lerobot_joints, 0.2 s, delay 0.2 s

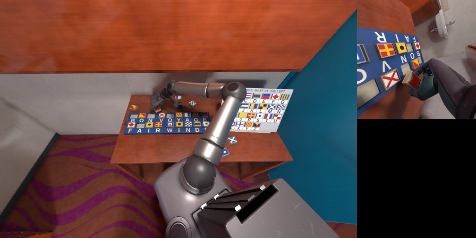R joints 59 72 70 91 -33 40 -95, 604 -28 85, 41 -1 -91, 0 100 -1, 24, tips 15 20 124, 15 72 125, 7 45 63, -10 42 56, -22 42 51. Torso joints 611. Base. Camera 6 116 747, 52 -29 -81, -48 -88 0
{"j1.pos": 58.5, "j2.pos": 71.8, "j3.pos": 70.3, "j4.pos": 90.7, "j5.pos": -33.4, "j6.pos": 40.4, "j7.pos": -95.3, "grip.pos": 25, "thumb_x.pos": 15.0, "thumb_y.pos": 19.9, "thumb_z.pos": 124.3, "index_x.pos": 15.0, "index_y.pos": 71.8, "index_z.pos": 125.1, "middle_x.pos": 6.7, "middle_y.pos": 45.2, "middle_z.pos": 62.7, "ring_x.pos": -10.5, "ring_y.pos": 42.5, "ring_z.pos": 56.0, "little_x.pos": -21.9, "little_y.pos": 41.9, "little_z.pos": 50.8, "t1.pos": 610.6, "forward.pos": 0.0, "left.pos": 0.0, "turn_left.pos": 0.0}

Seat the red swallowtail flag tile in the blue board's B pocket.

{"j1.pos": 35.9, "j2.pos": 83.2, "j3.pos": 76.1, "j4.pos": 63.3, "j5.pos": -33.3, "j6.pos": 71.8, "j7.pos": -123.5, "grip.pos": 8, "thumb_x.pos": 16.1, "thumb_y.pos": 33.5, "thumb_z.pos": 121.3, "index_x.pos": 17.2, "index_y.pos": 58.4, "index_z.pos": 122.4, "middle_x.pos": 6.7, "middle_y.pos": 44.5, "middle_z.pos": 62.7, "ring_x.pos": -10.1, "ring_y.pos": 42.1, "ring_z.pos": 56.3, "little_x.pos": -21.4, "little_y.pos": 41.9, "little_z.pos": 50.6, "t1.pos": 610.6, "forward.pos": -0.1, "left.pos": 0.1, "turn_left.pos": 0.0}
